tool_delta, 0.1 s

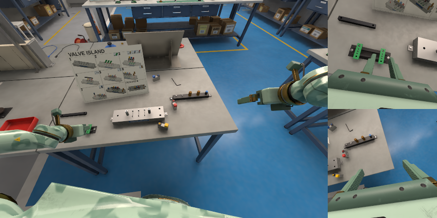R 360 360 326, -4 83 55, 100 1 6, 110. L -402 538 305, -8 79 61, 99 1 12, 36. Base. Camera 601, 0 78 62, 100 0 0

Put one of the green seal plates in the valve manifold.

R500500500 L488500518500500500500 B500500500
